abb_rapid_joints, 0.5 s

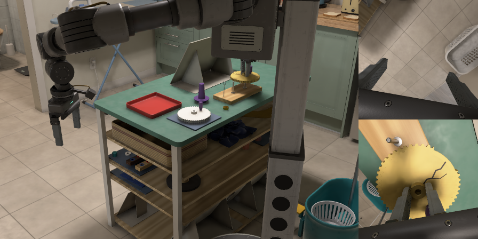R joints 20 89 -104 80 -6 9 -134, 96 -719 107, 0 -1 -100, 68 -73 0, 27. L joints 83 34 -105 82 -70 -3 138, 558 299 234, 0 0 -100, 0 100 0, 110. Torso joints 945. Base. Camera -56 1351 846, 21 -87 -44, -97 -23 -1
T_ROB_R: MoveAbsJ [19.8,89.4,-104.3,80.2,-5.5,8.8,-133.7], vmax, fine, tool0;
T_ROB_R: g_MoveTo 27.2;
T_ROB_L: MoveAbsJ [82.7,34.1,-105.1,82.0,-70.2,-3.4,138.1], vmax, fine, tool0;
T_ROB_L: g_MoveTo 110.0;
Set_torso [944.9];
Set_base [0.0,0.0,0.0];

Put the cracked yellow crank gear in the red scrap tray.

T_ROB_R: MoveAbsJ [26.3,94.4,-94.1,93.0,-22.2,1.0,-133.7], vmax, fine, tool0;
T_ROB_R: g_MoveTo 0.3;
T_ROB_L: MoveAbsJ [82.6,34.1,-105.1,82.0,-70.1,-3.4,138.1], vmax, fine, tool0;
Set_base [-0.1,0.0,0.0];
